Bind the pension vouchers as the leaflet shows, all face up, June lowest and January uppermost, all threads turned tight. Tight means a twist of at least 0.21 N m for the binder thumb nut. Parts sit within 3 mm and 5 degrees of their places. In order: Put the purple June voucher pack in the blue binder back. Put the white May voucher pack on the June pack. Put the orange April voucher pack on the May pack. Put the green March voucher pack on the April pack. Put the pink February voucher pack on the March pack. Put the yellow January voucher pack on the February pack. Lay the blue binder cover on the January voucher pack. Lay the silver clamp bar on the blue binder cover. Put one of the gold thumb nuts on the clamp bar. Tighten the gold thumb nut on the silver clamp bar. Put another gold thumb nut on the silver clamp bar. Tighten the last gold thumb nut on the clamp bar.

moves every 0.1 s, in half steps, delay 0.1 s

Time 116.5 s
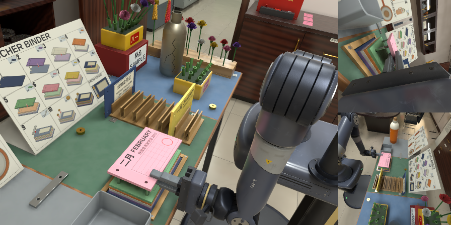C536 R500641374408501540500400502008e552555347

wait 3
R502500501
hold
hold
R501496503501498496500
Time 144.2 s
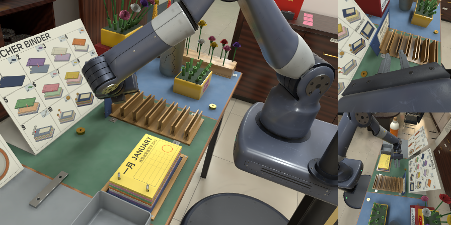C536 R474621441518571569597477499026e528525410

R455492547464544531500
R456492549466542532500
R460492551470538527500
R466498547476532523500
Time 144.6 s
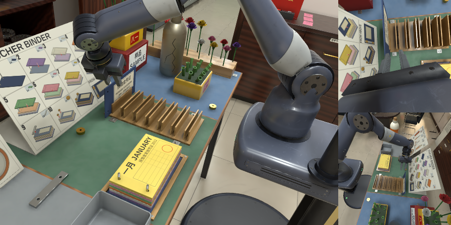C536 R464620452518589542596495471026e527525424

R475510540482524519500
R487510527488516513500
hold
hold
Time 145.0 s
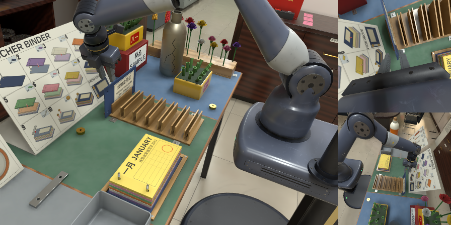C536 R460621458514594531591500459026e526527430

R503498499
hold
hold
R504500500
hold
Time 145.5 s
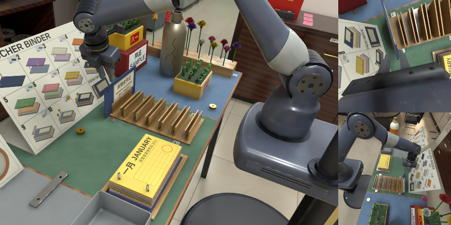C536 R460622457514594532591500460026e526527430

hold
R502500501
R502522501
R504548500
R506562500
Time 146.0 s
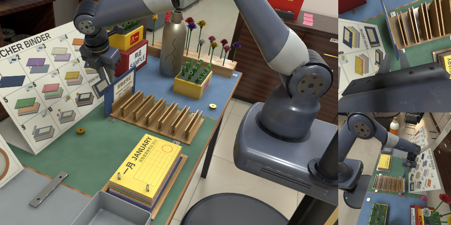C536 R460625457514594532591500460026e525529430

R504562501
R504554501
R504542501
R504520501
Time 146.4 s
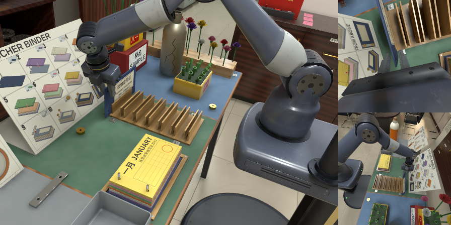C536 R460638457514594532591500460026e521535430

R502506501
R502498501
R502498501500500500474
hold
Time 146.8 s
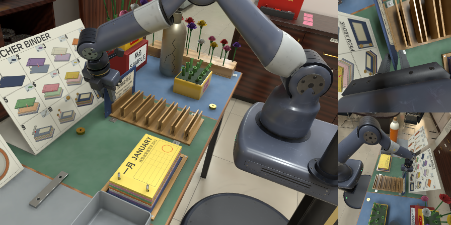C536 R460640457514594532591500460025e520535430

hold
hold
hold
hold
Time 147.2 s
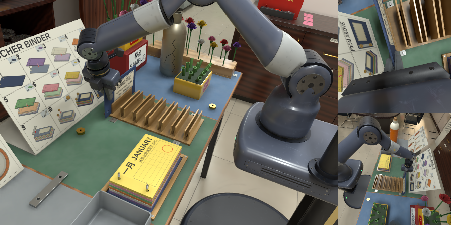C536 R460640458514594532591500460004e520535430

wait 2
R503464499497500501500
R506428496496500500500
R523412481487496495500
R542414461475492488500
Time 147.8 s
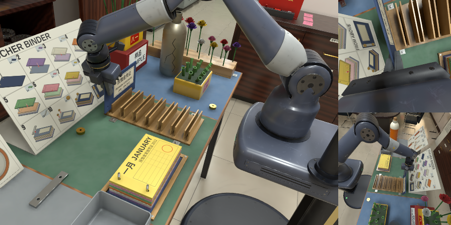C536 R460630457512595530592500460004e526527430

R559426444458488485500
R563440435446486489500
R563444435441484491500
R558442437441484496500
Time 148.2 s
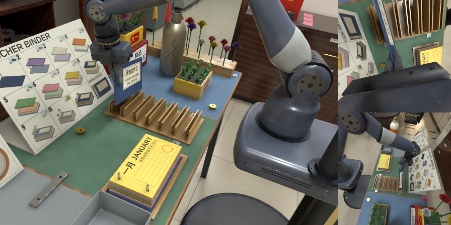C536 R473615444520598499594481473004e536517432

R554440440439484501500
R551442443440484504500
R550446440440482504500
R546454439440480504500
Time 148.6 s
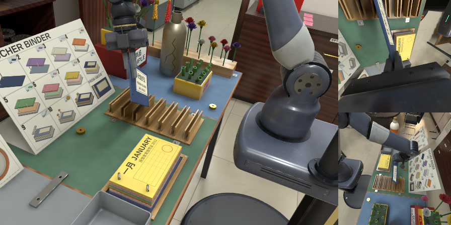C536 R484603431521589459597475495004e545510436

R544462438442478505500
R542468437442476505500
R541474435442476505500
R538482438445476504500
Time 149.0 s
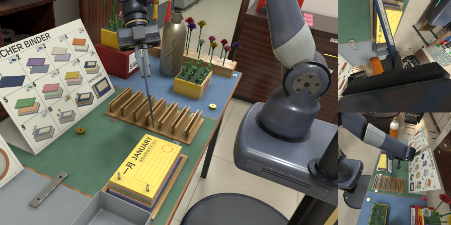C536 R493595417528565429596483522004e544511437

R531490444448478505500
R525502454455482505500
R519520469471488503500
R513532484485494500500
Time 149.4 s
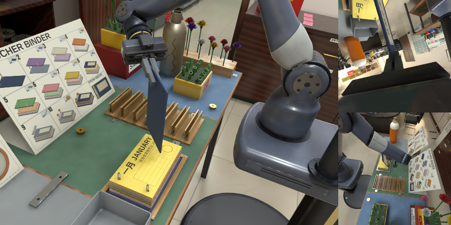C536 R499595405537538415592498540004e537517438

R507522494493498501500
R503506499497500501500
hold
hold
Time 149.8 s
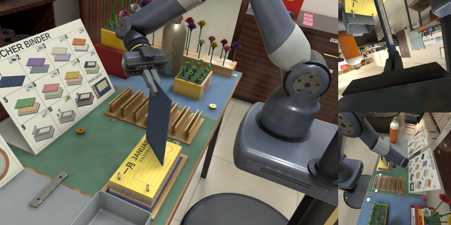C536 R500599404539534414591500541004e535519438

R502502501
R502506501
R502508501
R502510501
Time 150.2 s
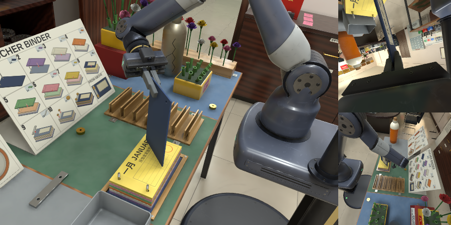C536 R500600404539534414591500541004e535519438

R502510501
R502498501
hold
hold
hold
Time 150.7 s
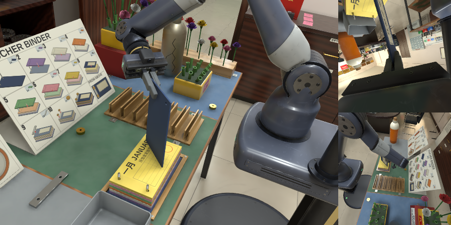C536 R500600404539534414591500541004e534520438

hold
hold
R502500501500500500518
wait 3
R504498500502500501500
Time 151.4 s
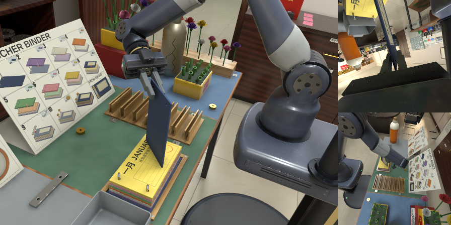C536 R500601404539534414591500541022e534520438

R504500500514500508500
R503504497531500515500
R504506495544500520500
R504506495553500523500
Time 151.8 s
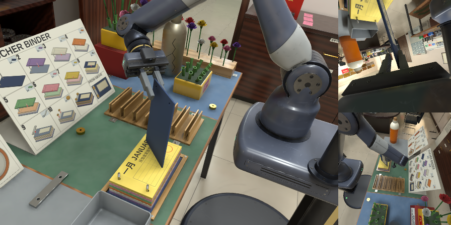C536 R500601403536550421591500541022e541513434

R505506498557500525500
R505506498558500528500
R505506498558500528500
R503504497558500528500
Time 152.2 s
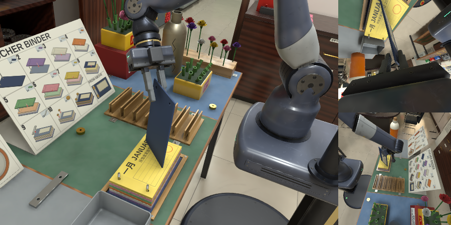C536 R501603402522584450591500541022e557502424

R504504495557500525500
R506502496557500525500
R503500497554500526500
R503498497552500525500
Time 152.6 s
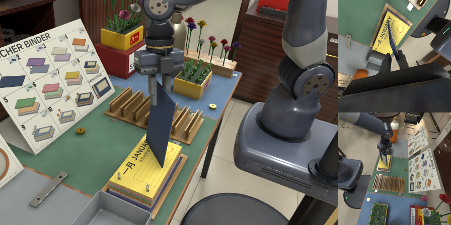C536 R501604401504600491591500541022e569497416

R503502497549500522500
R504504495549500522500
R503502497549500522500
R504502495551500523500
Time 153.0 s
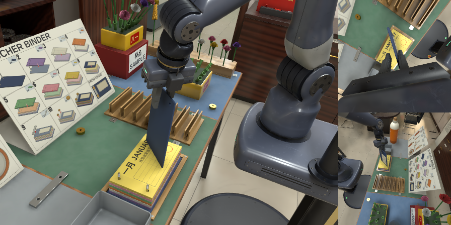C536 R502604400487595529591500541022e571497409

R504502495553502523500
R505502493556502527500
R506500491558500528500
R504500489558498528500
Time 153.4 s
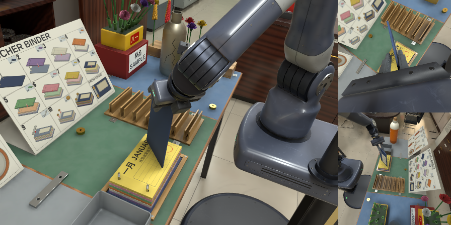C536 R503605398472572564591500541022e565503394

R504500489556500527500
R506500490556500527500
R509498489553500523500
R507500488547500521500
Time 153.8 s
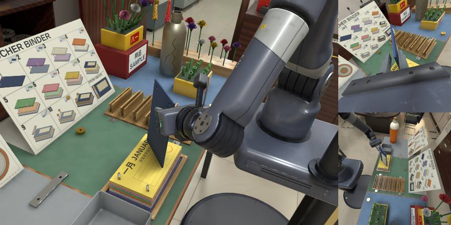C536 R504605395461531586591500541022e557516375

R506502490540500518500
R506500491531500515500
R505500498519502507500
R502500501507502503500
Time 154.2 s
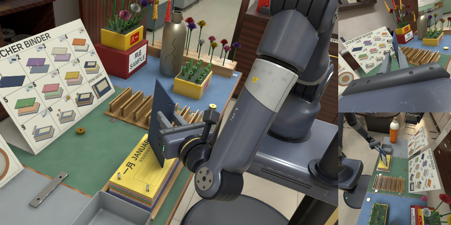C536 R505605392459502591591501541022e552528365

R501500503502500501500
hold
hold
hold
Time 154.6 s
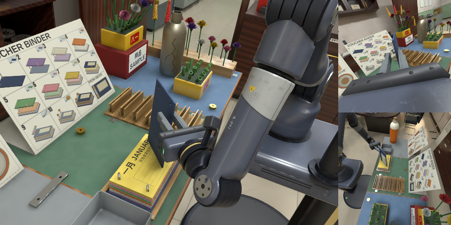C536 R505605392459500591591500541022e552528365

hold
R500498504
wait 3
R508498497
R514498493
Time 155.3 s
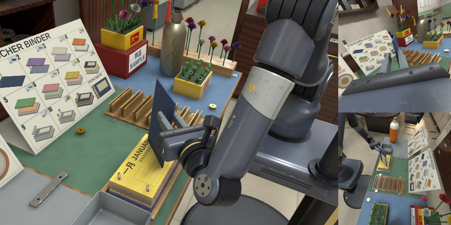C536 R506605392459500591591500541022e552528365

R516498491
R513498494
R507498499
R502498501
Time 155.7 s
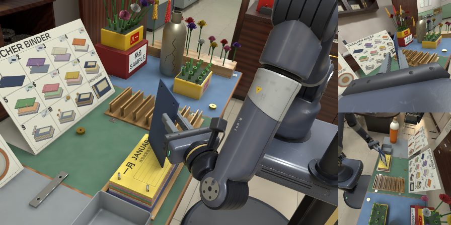C536 R508605390459500591591500541022e554527364

hold
hold
R502500501500500500478
hold
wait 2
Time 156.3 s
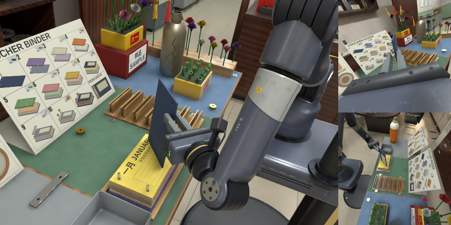C536 R508605390459500591591500541006e554528364

hold
hold
R499496502501500498500
R500486500507496492500
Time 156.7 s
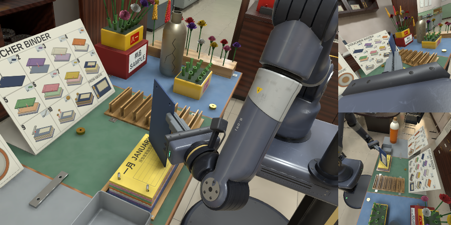C536 R508605390459500591591500541003e554527364

R501478498516490483500
R499492493525484471500
R496510490534480464500
R491522485537476461500
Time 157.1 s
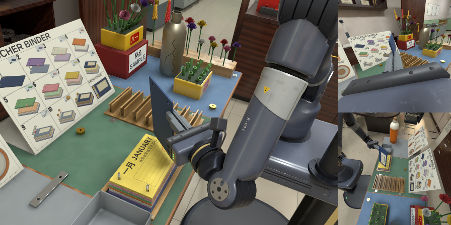C536 R507604388448493585583473548003e556528362

R490528483536476458500
R487532480537478457500
R484536481536478458500
R482540480536476458500
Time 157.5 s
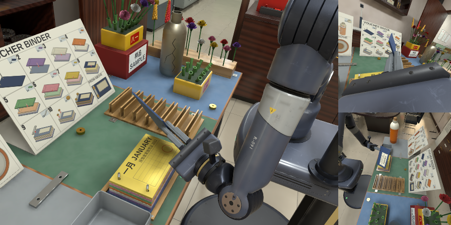C536 R504611384432491572560436548003e556534357

R481542477537476457500
R483544478538478459500
R485546479537478461500
R490546481538476464500
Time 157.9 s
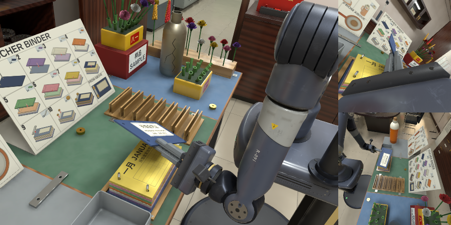C536 R500621379418496557527410533003e555539354

R496544483538476466500
R499542487535480471500
R501538487529484475500
R501536492523486481500
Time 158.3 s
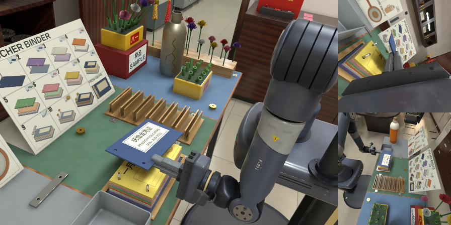C536 R500631375410503543502400510003e554544351

R502530494515490489500
R503518499509496495500
hold
hold
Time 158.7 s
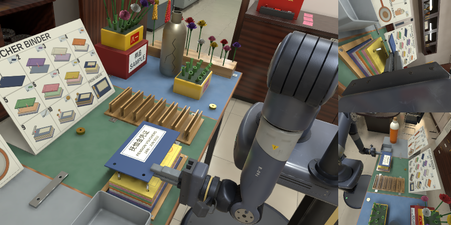C536 R500635374408505539496400502003e554548350

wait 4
R502500501
R504504500
R507506499
R508506497
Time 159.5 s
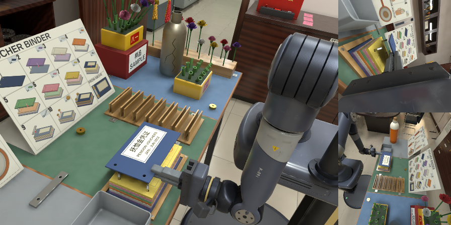C536 R501636374408505539496400502003e554548349

R507506499500498500500
R507508499
R507508499
R507508499
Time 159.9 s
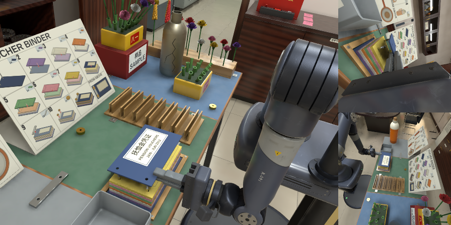C536 R502638373408505538496400502003e555550348

R504508500
R502508501
R499506502
R499504502
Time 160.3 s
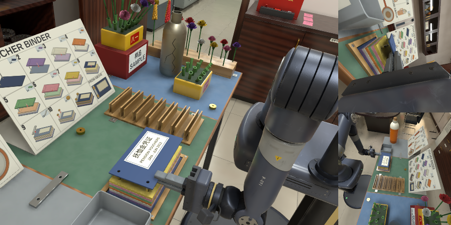C536 R503640373408505538496400502003e556552347

R500502500
hold
R504500501
R504502501
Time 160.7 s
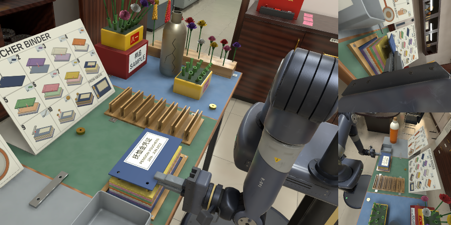C536 R503640373408505538496400502003e556553346

R501502503
R500500504
R499500504
R497502501
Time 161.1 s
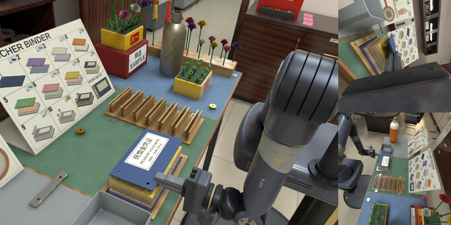C536 R503641373408505538496400502003e555553346

R498504499
R498504499
R502504501
R503504503
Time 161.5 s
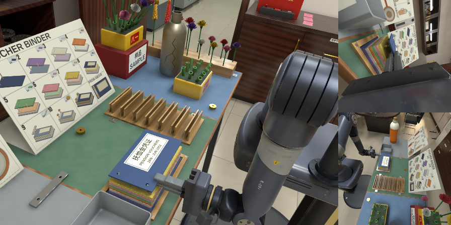C536 R503642373408505538496400502003e555554346

R502504505
R500504504
R499504502
hold
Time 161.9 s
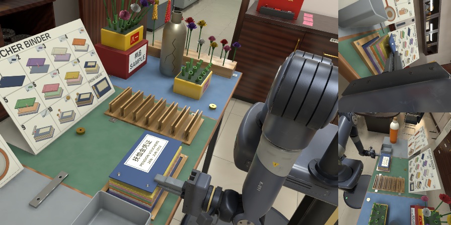C536 R503643373408505538496400502003e555555346

hold
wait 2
R500498500500500500510
hold
hold
